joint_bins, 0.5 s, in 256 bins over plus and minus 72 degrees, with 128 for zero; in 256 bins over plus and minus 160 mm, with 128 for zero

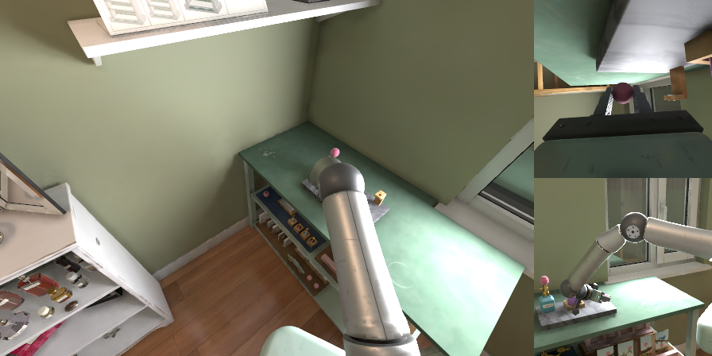R joints -27 69 -9 70 -44 79 -39, 613 45 76, -6 -86 -50, 100 -7 1, 35. Torso joints 542. Base. Camera 6 182 795, 64 27 -72, 39 -92 0

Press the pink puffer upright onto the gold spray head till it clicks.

146 105 143 131 146 106 118 0 128 128 128 128
